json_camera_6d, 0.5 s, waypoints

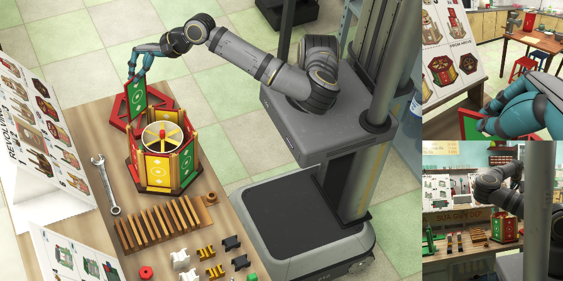R -191 -157 1644, -43 85 30, -74 -52 43, 1, tips 13 31 105, 18 44 106, 3 46 105. Base. Camera 1507, 1 -62 -78
{"arm": {"position": [-0.191, -0.157, 1.644], "rotation": [-0.525, 0.039, -0.850, -0.737, -0.521, 0.431], "gripper": 0.001, "thumb": [0.013, 0.031, 0.105], "index": [0.018, 0.044, 0.106], "middle": [0.003, 0.046, 0.105]}, "base": [0.000, 0.000, 0.000]}

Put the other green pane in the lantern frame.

{"arm": {"position": [-0.192, -0.097, 1.718], "rotation": [-0.525, 0.046, -0.850, -0.743, -0.512, 0.431], "gripper": 0.000, "thumb": [0.015, 0.041, 0.102], "index": [0.017, 0.040, 0.105], "middle": [0.003, 0.045, 0.105]}, "base": [0.000, 0.000, 0.000]}
